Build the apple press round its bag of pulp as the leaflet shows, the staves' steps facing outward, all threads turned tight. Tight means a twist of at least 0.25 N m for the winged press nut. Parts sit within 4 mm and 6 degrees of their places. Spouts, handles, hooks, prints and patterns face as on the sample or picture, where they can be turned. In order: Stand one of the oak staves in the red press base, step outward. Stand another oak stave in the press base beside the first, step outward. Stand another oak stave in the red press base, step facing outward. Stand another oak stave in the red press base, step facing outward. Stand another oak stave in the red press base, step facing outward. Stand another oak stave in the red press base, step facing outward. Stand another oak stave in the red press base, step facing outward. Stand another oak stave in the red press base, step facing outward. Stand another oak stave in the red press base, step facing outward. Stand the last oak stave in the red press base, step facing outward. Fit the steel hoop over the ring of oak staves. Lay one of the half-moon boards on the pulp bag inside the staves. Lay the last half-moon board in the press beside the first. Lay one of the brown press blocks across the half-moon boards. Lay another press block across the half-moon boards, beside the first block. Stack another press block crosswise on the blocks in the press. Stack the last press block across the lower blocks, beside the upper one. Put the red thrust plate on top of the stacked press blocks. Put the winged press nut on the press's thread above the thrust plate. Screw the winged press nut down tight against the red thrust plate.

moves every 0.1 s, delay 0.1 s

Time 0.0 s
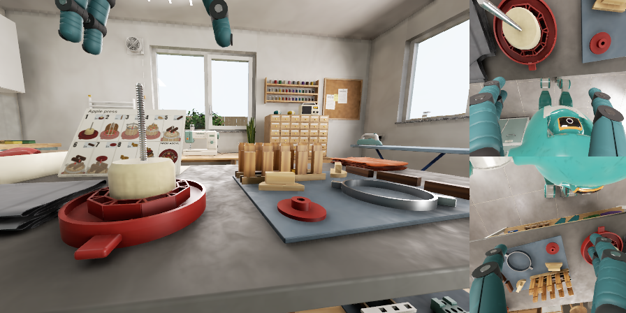C506 R534456271500600500400500502126t500425646i512574647m488574647e605421267 L478474293500600500600500500126t500575645i512426647m488426647e406429284 E501506

hold
R500497500e499501504 L500497500e501502503
R500491499e497501511 L500491499e502503507
R500484498501500500500e495497514 L500483499501500500500e503499508
R500477498e494491512 L500476499e504493506
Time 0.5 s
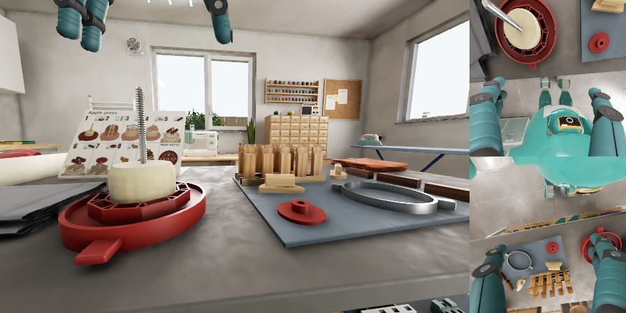C506 R534455270500600500400500502126t500425646i512574647m488574647e604424271 L478473292500600500600500500126t500575645i512426647m488426647e406433286 E501506

R500471498501500500500e493487509 L500470499501500500500e505489503
R500474499e494485505 L500473499e504487501
R500477499e496484501 L500477499501500500500e503484498
R500479499e497483498 L500479499e502483495
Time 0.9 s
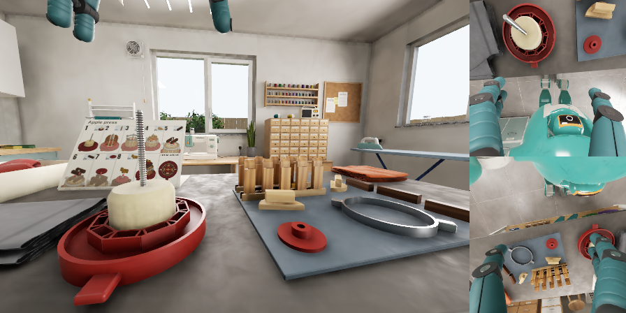C506 R534455268500600502400500502126t500425646i512574647m488574647e601428271 L478472290500600502600500500126t500575645i512426647m488426647e408438284 E501506

R500482499501500500500e498484497 L500481499e501485495
R500480499e498483495 L500479499e502483493
R500479499e498483493 L500479500e502482491
R500484500e498487494 L501485500e502486491
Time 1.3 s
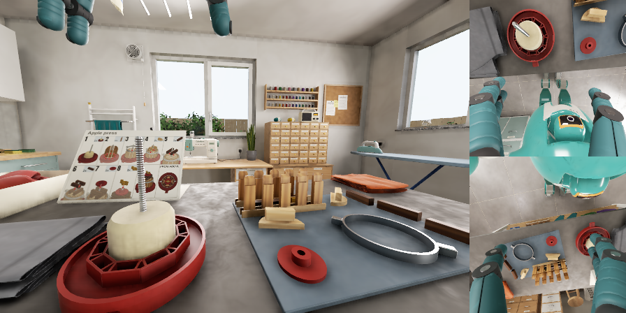C506 R534457266500600503400500502126t500425646i512574647m488574647e600432268 L478474289500600502600500500126t500575645i512426647m488426647e409442280 E501506

R500486502499500500500e498489493 L500487501e502488490
R500488504499500500500e498491491 L500489502499500500500e502490488
R500497505498500500500e498500496 L500499504498500500500e503500493
R500502505498500500500e498505501 L500504504498500500500e502505499
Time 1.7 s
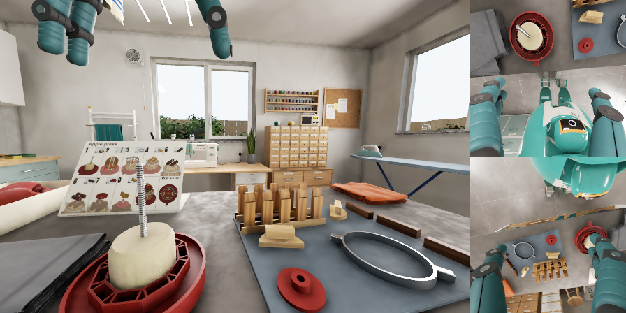C506 R534464266500600501400500502126t500425646i512574647m488574647e600440264 L478482289500600501600500499126t500575645i512426647m488426647e410450275 E501506

Le501506503
hold
hold
hold
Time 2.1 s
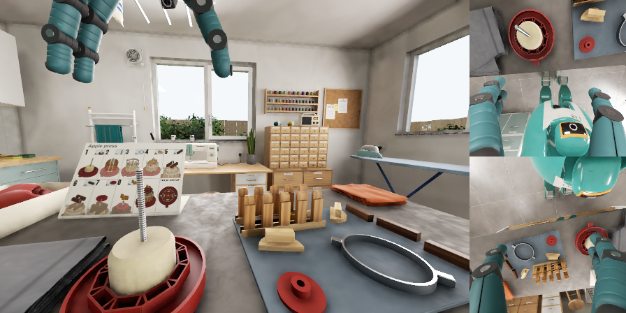C506 R534465267500600499400500502126t500425646i512574647m488574647e599442265 L478483289500600499600500500126t500575645i512426647m488426647e410451276 E501506

B500499503
B500497512
B501494526
B502491540
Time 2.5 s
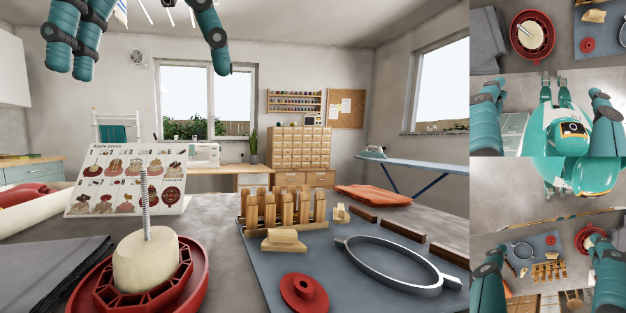C506 R534465267500600500400500502126t500425646i512574647m488574647e600442265 L478483289500600499600500500126t500575645i512426647m488426647e410451276 E501506

B503489551
B503487561
B504485569
B504484573
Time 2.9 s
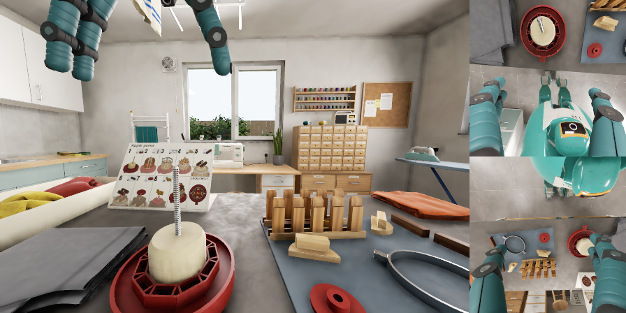C506 R534464267500600500400500502126t500425646i512574647m488574647e599442265 L478483289500600500600500500126t500575645i512426647m488426647e410451276 E501506

B504483575
B504484574
B504485571
B503486565
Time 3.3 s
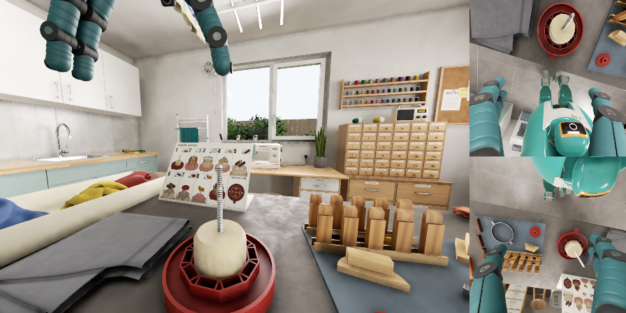C506 R534464267500600500400500502126t500425646i512574647m488574647e599442265 L478483289500600500600500500126t500575645i512426647m488426647e410451276 E501506

B503487557
B502490546
B502493533
B501496520
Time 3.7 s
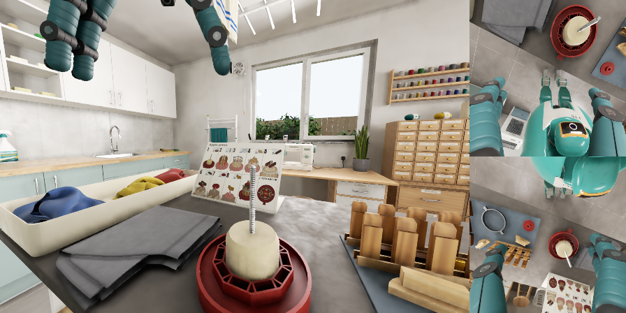C506 R534464267500600500400500502126t500425646i512574647m488574647e599442265 L478483289500600500600500500126t500575645i512426647m488426647e410451276 E501506

hold
hold
hold
hold
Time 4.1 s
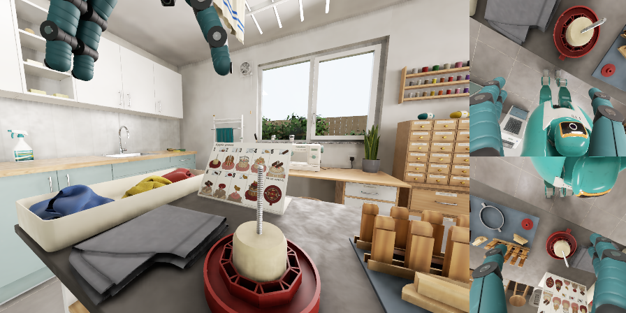C506 R534464267500600500400500502126t500425646i512574647m488574647e599442265 L478483289500600500600500500126t500575645i512426647m488426647e410451276 E501506

hold
E496502
E477511
E446525
E411540
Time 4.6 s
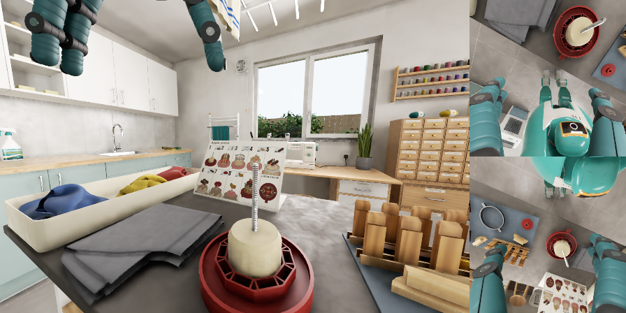C508 R531463269500600500400500494126t500425646i512574647m488574647e596441273 L473482287500600500600500508126t500575645i512426647m488426647e406450268 E496508

E386552
E377556
E387552
E413540
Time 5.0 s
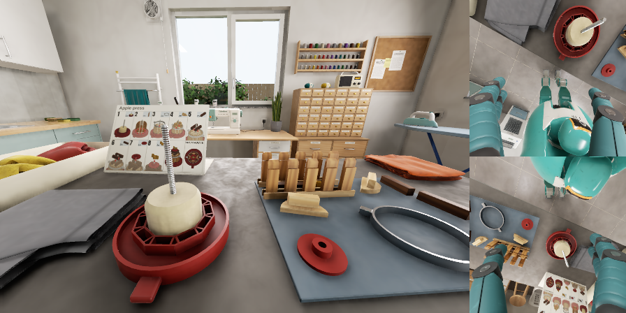C521 R506458278500600500415500447126t500425646i512574647m488574647e562435312 L447476266500600499584500554126t500575645i512426647m488426647e397445218 E468521

E448523
hold
hold
hold
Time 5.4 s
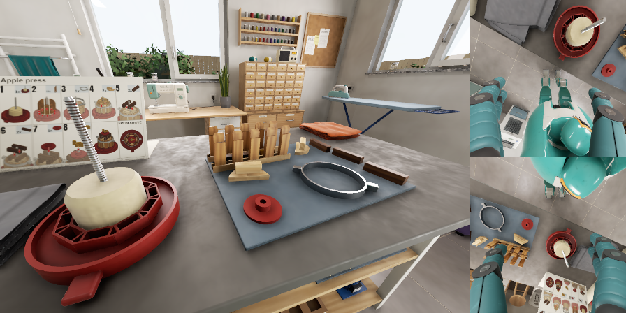C526 R497456278500600500426500433126t500425646i512574647m488574647e546433322 L441474256500600499573500568126t500575645i512426647m488426647e400443200 E458526

hold
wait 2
R499504504t500506500i500494500m500494500 L497500495e498495491
R499509510500499500500t500512500i500488500m500488500e510503503 L492500488e497489480
R498518520500496500500e519504504 L485500477e495483464
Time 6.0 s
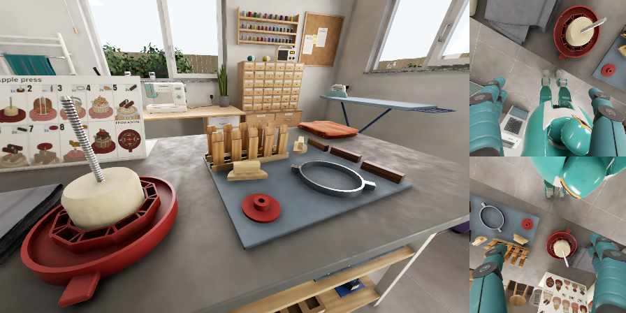C526 R496457279500600500426500433125t500428646i512571647m488571647e547434322 L440474254500600500573500568126t500575645i512426647m488426647e400440196 E458526

R497525529501492500500t500510499i500490499m500490499e525505505 L480499466e495481451
R496534537501485499500t500507500i500489500m500489500e528506504 L474500456e493491442
R495538541501479500500t500506500i500489500m500489500e526509504 L470500451e493502439
R495540544501476500500t500505500i500488500m500488500e520518507 L467500448
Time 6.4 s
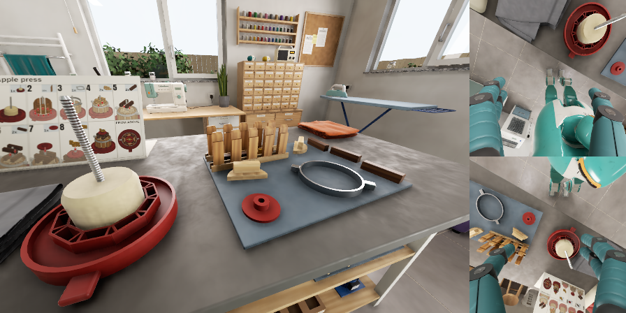C526 R495469293501600500438501421099t500441646i512556647m488556647e558437324 L430474239500600500573500568126t500575645i512426647m488426647e397437172 E458526

R495541545501476499500t500506500i500489500m500489500e512526510 L467501448
R495539544502476500500t500507500i500489500m500489500e510525508 L468499448
R495540544502476500500t500508500i500488500m500488500 L468499448
R495539543502475500500t500509500i500488500m500488500 L468499448
